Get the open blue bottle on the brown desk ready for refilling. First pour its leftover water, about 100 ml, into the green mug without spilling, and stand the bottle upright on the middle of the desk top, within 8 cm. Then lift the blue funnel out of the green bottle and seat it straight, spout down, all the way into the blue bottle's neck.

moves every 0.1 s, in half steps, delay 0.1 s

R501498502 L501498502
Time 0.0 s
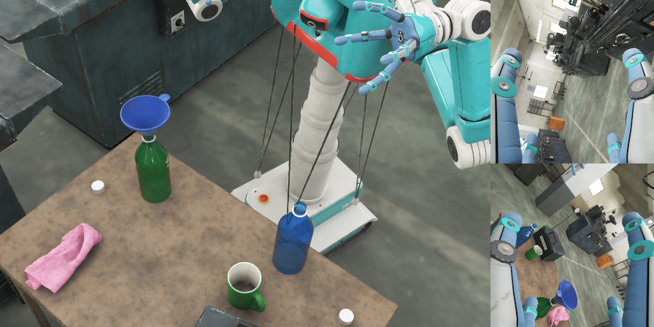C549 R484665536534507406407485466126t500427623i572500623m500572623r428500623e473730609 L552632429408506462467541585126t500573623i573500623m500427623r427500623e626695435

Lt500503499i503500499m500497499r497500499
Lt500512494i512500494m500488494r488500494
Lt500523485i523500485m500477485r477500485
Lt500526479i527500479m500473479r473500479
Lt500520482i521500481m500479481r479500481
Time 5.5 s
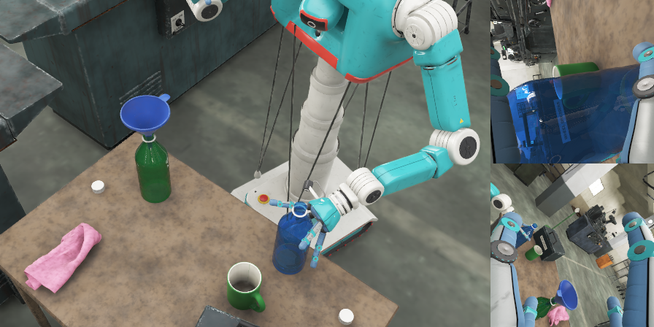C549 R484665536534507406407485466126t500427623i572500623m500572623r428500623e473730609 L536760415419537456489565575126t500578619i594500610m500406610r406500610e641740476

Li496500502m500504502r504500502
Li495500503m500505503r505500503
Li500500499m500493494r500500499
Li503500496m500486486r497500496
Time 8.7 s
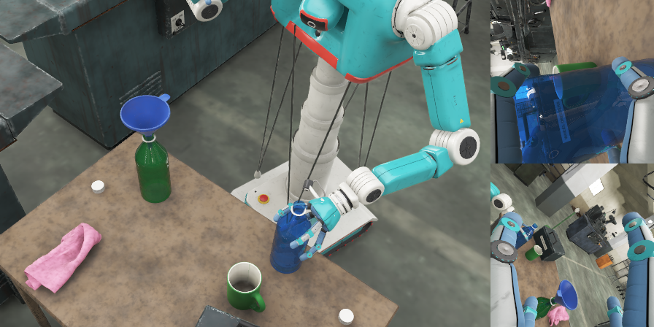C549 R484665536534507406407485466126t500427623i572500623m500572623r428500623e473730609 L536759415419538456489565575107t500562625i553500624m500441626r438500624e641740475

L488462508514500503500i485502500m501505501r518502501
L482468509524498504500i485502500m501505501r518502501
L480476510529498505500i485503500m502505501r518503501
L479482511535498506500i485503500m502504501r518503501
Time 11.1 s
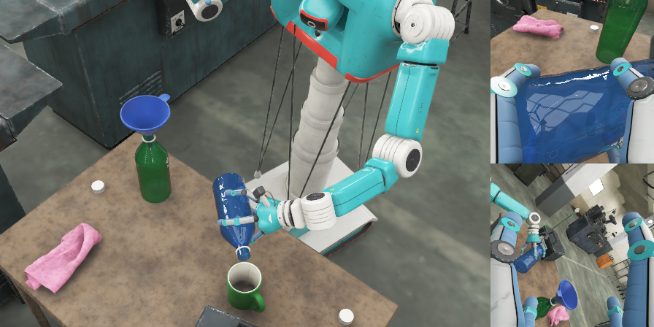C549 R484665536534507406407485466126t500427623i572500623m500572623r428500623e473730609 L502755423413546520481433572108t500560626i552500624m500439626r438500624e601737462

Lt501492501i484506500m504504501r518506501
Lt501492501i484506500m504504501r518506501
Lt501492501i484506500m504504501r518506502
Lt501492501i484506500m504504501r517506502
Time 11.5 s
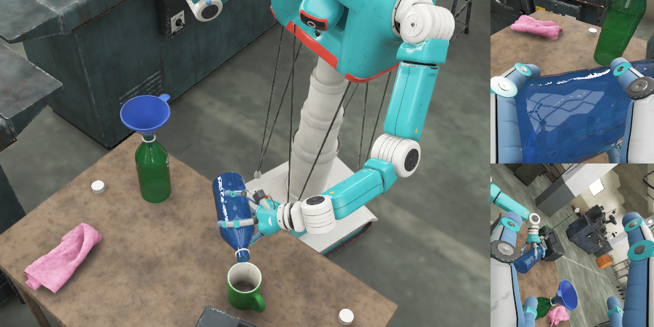C549 R484665536534507406407485466126t500427623i572500623m500572623r428500623e474730609 L502756423413544521482431570108t500561626i552500624m500439626r438500624e600737462

Lt501492501i484506500m504504501r517506502
Lt501492501i484506500m504503501r518506502
L503498501t501492501i484506500m504503501r518506502
L503498501502500499500t501492501i484506500m504504501r518506502
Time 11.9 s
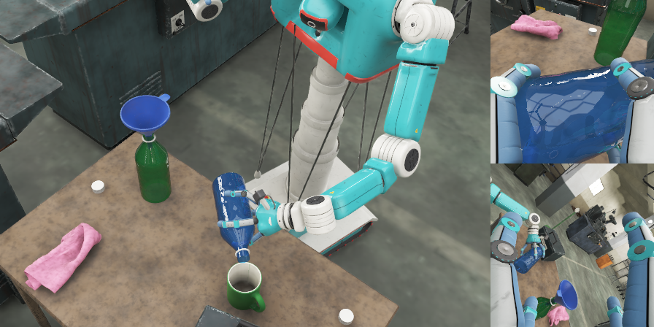C549 R484665536534507406407485466126t500427623i572500623m500572623r428500623e474730609 L502756423413544521482431570108t500560626i552500624m500439626r438500624e600737462

Lt501492501i484506500m504504501r517506502
L501496502500500500500t501492501i484506500m504504501r517506502
Lt501492501i484506500m504504501r518506502
Lt501492501i484506500m504504501r518506502
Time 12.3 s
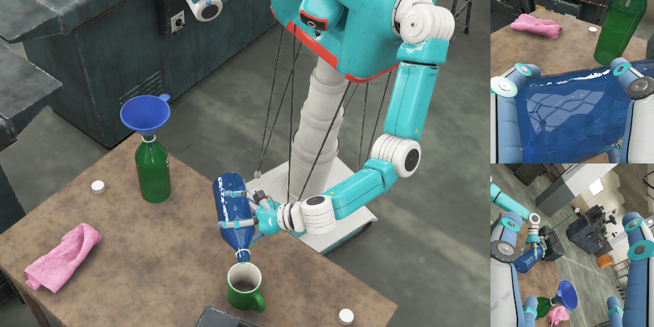C549 R484665536534507406407485466126t500427623i572500623m500572623r428500623e474730609 L502756423413545521482431570108t500560626i552500624m500439626r438500624e600737462

L503500501508500502500t501492501i484506500m504504501r518506502
L506502498516500502500t501492501i484506500m505504501r517506501
L507502496518502502500t501492501i484506500m505504501r517506501
L507500493521502503500t501492501i484506500m505504501r518506502
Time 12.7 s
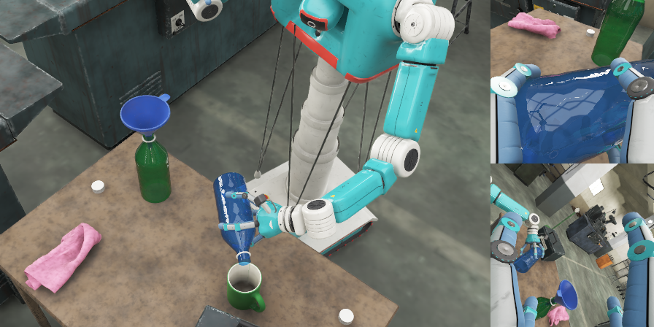C549 R484665536534507406407485466126t500427623i572500623m500572623r428500623e474730609 L503757423413542525482426565108t500560626i552500624m500439626r438500624e600737462

L506496494518500502500t501492501i484506500m505504501r517506502
L504494495516500502500t501492501i484506500m505504501r517506502
L503492498513500501500t500489500i482500499m500518500r525500500
L503490498511500502500
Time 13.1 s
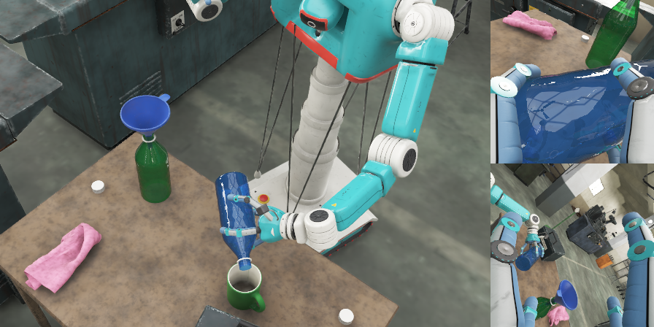C549 R484665536534507406407485466126t500427623i572500623m500572623r428500623e474730609 L504757421412537530484418555108t500560626i552500624m500439626r438500624e598735460

L501486497510500501500
L501488497510500501500t500487500i481500498m500513500r526500499
L502488499508500502500
L503488498508500502500t500486500i480500498m500513500r527500499
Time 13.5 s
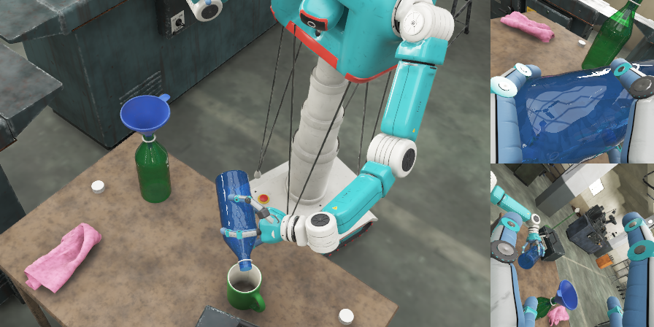C549 R484665536534507406407485466126t500427623i572500623m500572623r428500623e474730609 L504755421412534533485414548100t500560624i551500623m500446625r439500623e596734459

L503488498508500502500
L502488499510500501500t500485499i479500498m500514499r528500499
L501488497510500501500
L501488497508500502500
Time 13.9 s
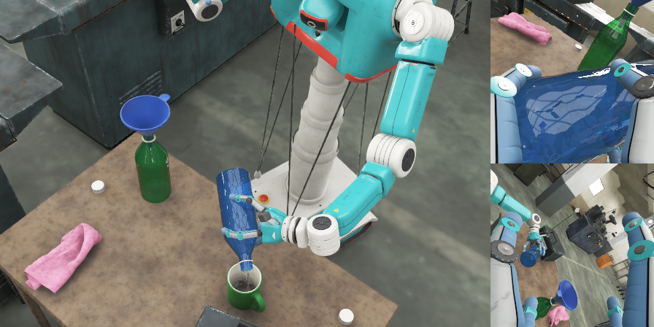C549 R484665536534507406407485466126t500427623i572500623m500572623r428500623e474730609 L504753420412530535486410542098t500559624i550500623m500447624r439500623e596733459

L502488496508500502500t500484500i479500498m500515500r529500499
L503488498508500502500
L502490496507500500500
L501490497507500500500
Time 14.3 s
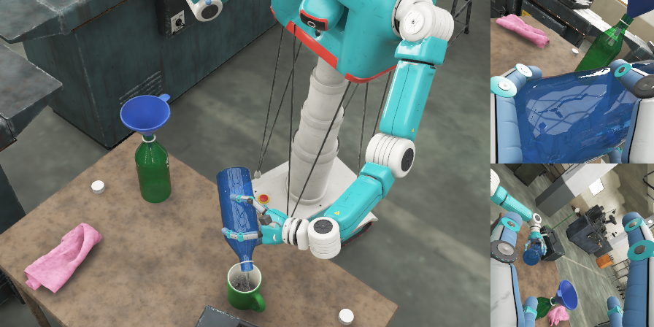C549 R484665536534507406407485466126t500427623i572500623m500572623r428500623e474730609 L504751420411527537487408536098t500559623i550500623m500447624r439500623e595732458

L501488497508500502500
L502488496508500502500
L502488496510500501500
L502490496510500501500
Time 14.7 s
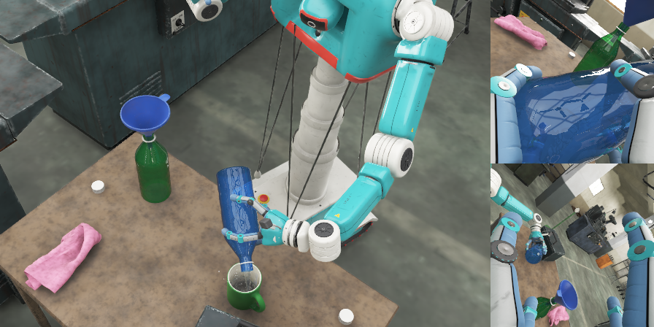C549 R484665536534507406407485466126t500427623i572500623m500572623r428500623e474730609 L504750419411524539488406530098t500559623i550500623m500447624r439500623e594731457

L502490496508500502500
L502488496508500502500
L502488496508500502500
L502490496510500501500
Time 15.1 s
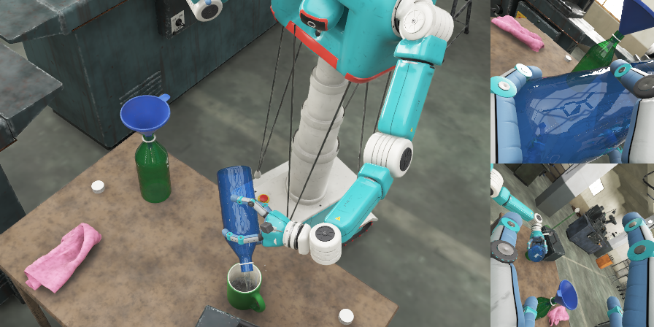C549 R484665536534507406407485466126t500427623i572500623m500572623r428500623e474730609 L504748418411520541489403524098t500559623i550500623m500447624r439500623e592730456

L503488493510500501500
L503488493511500502500
L503488493513500501500
L501488494513500501500
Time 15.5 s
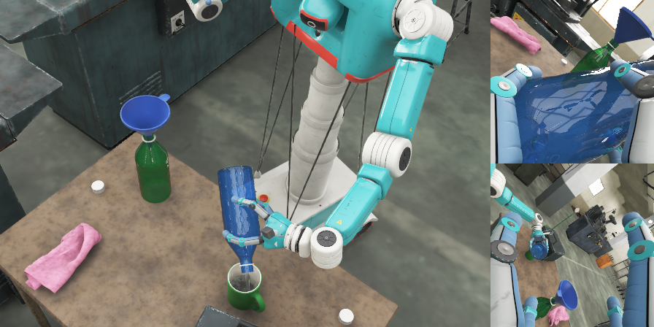C549 R484665536534507406407485466126t500427623i572500623m500572623r428500623e474730609 L505746416411516542490402516098t500559623i550500623m500447624r439500623e591728454

L503486493513500501500
L503488493511500502500
hold
hold
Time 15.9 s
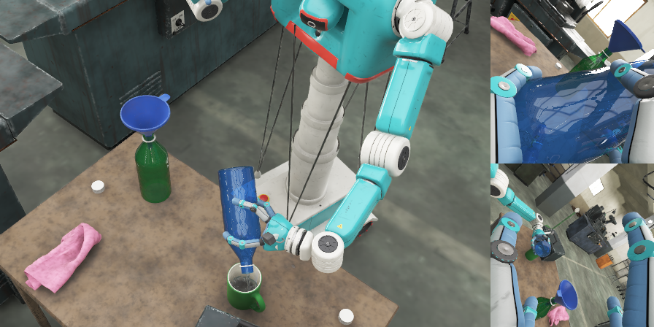C549 R484665536534507406407485466126t500427623i572500623m500572623r428500623e474730609 L505744414411511543491401507098t500559623i550500623m500447624r439500623e589725453

hold
hold
hold
hold
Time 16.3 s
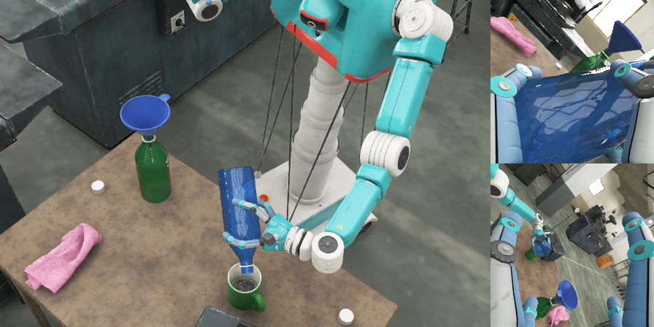C549 R484665536534507406407485466126t500427623i572500623m500572623r428500623e474730609 L505744414411511543491401507098t500559623i550500623m500447624r439500623e589725453

hold
hold
hold
hold
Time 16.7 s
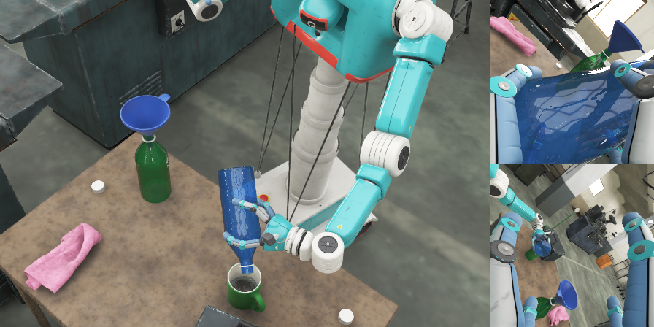C549 R484665536534507406407485466126t500427623i572500623m500572623r428500623e474730609 L505744414411511543491401507098t500559623i550500623m500447624r439500623e589725453

hold
hold
hold
hold
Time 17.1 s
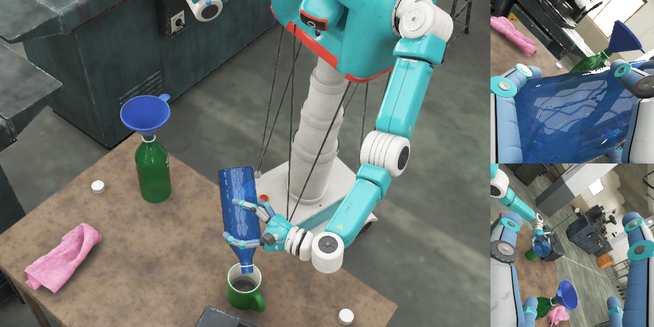C549 R484665536534507406407485466126t500427623i572500623m500572623r428500623e474730609 L505744415411511543491401507098t500559623i550500623m500447624r439500623e589725453

hold
hold
hold
hold
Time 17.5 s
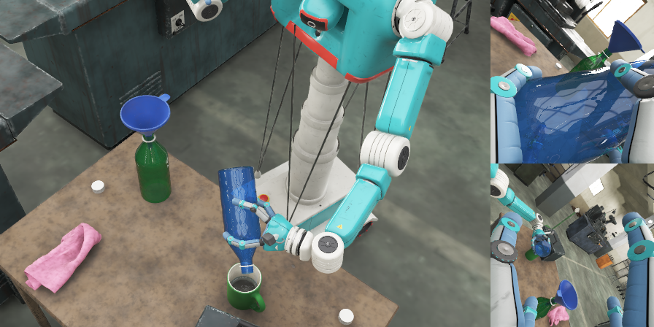C549 R484665536534507406407485466126t500427623i572500623m500572623r428500623e474730609 L505744415411511543491401507098t500559623i550500623m500447624r439500623e589725453

hold
hold
hold
hold
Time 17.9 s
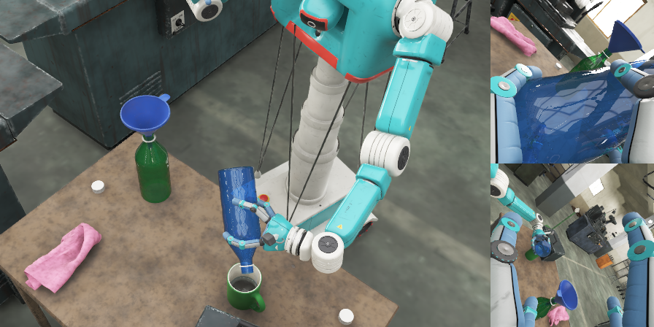C549 R484665536534507406407485466126t500427623i572500623m500572623r428500623e474730609 L505744415411511543491401507098t500559623i550500623m500447624r439500623e589725453

hold
hold
hold
hold
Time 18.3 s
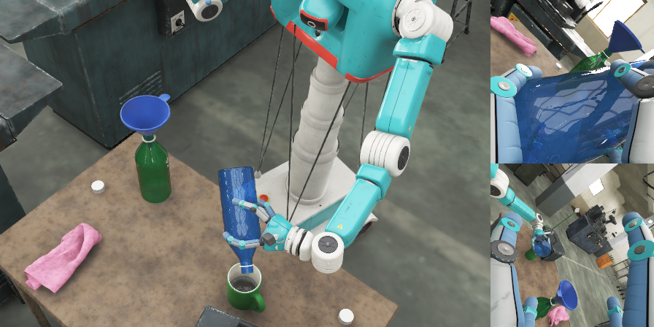C549 R484665536534507406407485466126t500427623i572500623m500572623r428500623e474730609 L505744415411511543491401507098t500559623i550500623m500447624r439500623e589725453

hold
hold
hold
hold
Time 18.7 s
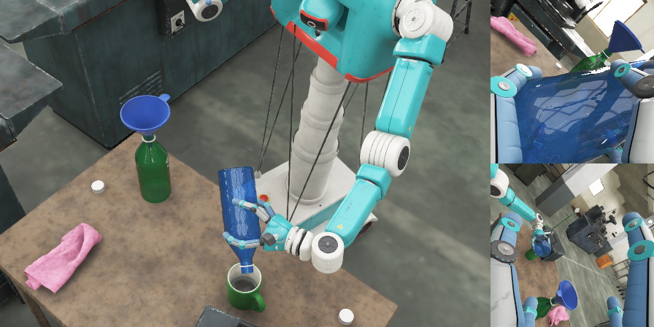C549 R484665536534507406407485466126t500427623i572500623m500572623r428500623e474730609 L505744415411511543491401507098t500559623i550500623m500447624r439500623e589725453

hold
hold
hold
L501500504494500499500
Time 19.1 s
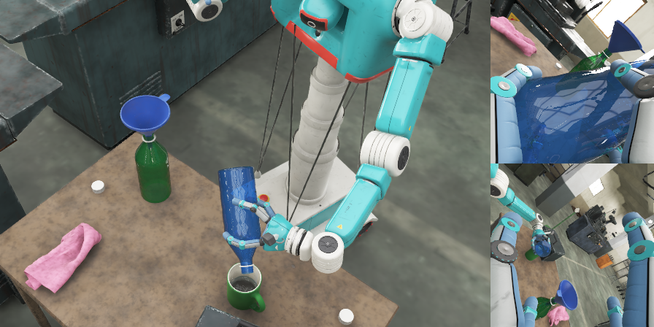C549 R484665536534507406407485466126t500427623i572500623m500572623r428500623e474730609 L505744415411511543491401507098t500559623i550500623m500447624r439500623e589725453

L499506510487500499500
L500510514482500498500
L499510517476500499500
L499510520471498500500e518530524
